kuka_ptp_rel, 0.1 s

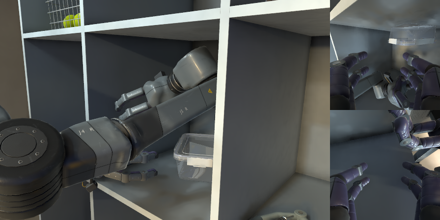R joints 23 59 -9 84 -65 99 18, 570 -312 193, -3 82 -57, -99 6 14, 89, tips 22 -54 176, 22 54 176, -22 54 176, -22 -54 176. L joints 43 -9 -97 81 -47 -58 3, 497 -435 118, 80 -60 -4, 60 80 4, 90, tips 22 55 176, 22 -55 176, -22 -54 176, -22 54 176. Torso joints 522. Camera 57 -897 367, 72 66 -20, 68 -74 1

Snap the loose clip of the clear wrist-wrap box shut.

R: PTP_REL {A1 -4.59, A2 2.27, A3 2.66, A4 2.71, A5 2.13, A6 -1.22, A7 -0.16}
R: GRIP(89.8)
L: PTP_REL {A1 -0.17, A2 0.01, A3 -0.38, A4 0.10, A5 -0.41, A6 -0.18, A7 0.04}
L: GRIP(89.8)
